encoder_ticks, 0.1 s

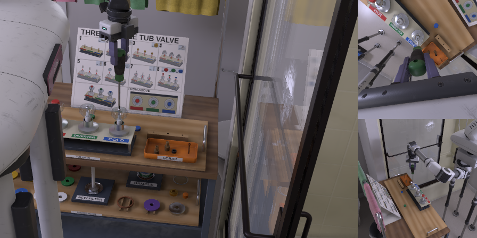R joints -16 115 73 103 61 100 -140, 569 -295 1164, -1 1 -100, 73 -69 -1, 31. Torso joints 670. Base. Camera -644 -339 1700, 85 -10 -52, -8 -99 7
1864,3358,2880,3221,2742,3181,459,31,670,0,0,2048

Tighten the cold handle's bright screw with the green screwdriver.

1868,3345,2878,3223,2754,3187,523,21,670,0,0,2048
